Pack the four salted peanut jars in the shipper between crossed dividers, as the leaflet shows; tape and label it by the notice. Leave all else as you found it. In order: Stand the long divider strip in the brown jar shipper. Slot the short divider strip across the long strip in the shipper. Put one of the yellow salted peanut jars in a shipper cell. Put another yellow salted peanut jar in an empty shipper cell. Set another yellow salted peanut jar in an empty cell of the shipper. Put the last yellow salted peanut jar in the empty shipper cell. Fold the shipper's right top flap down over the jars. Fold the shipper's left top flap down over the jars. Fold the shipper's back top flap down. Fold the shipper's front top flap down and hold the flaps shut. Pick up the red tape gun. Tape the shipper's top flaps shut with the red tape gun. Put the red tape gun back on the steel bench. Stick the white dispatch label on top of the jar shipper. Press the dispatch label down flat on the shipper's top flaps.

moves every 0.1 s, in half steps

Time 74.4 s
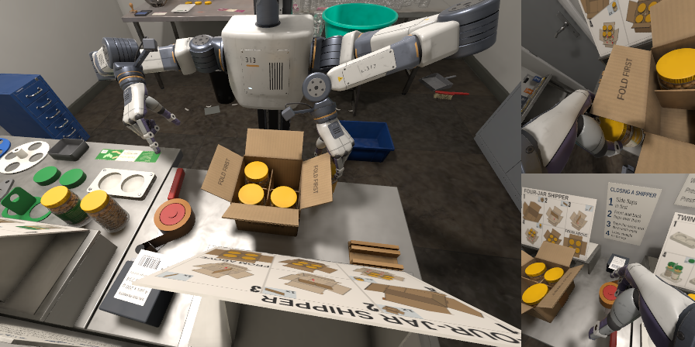C550 R433597366549586488483495402072t515487623i516606624m506544574r490540567l479539560e361589453 L542627361501600500448500585041t515492624i515416625m506457568r491459561l479460555e606551388

L520458496t501481499i502520498m500499498r499499498
L543436492
L559420491t501478498i501522497m500499498r500499498l500499499
L548402495e553494568
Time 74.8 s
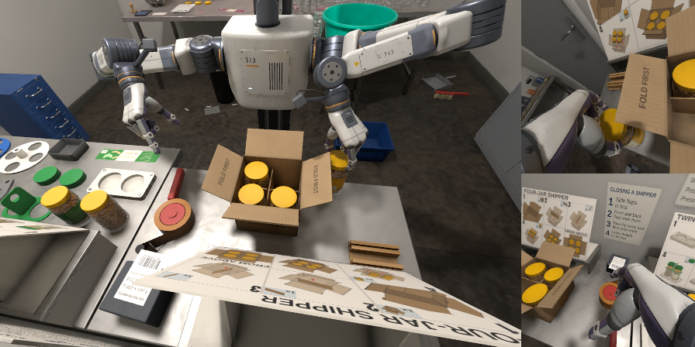C550 R433597366549586488483495402072t515487623i516606624m506544574r490540567l479539560e361589453 L549616360501600500448500585042t515493624i515416625m506455565r490458558l478459553e616551398

L526390495t501476498i501523497m500500498r500499498l500499498e525478550
L506384499e504468534
L500384500e495464527
L498384500e490462524
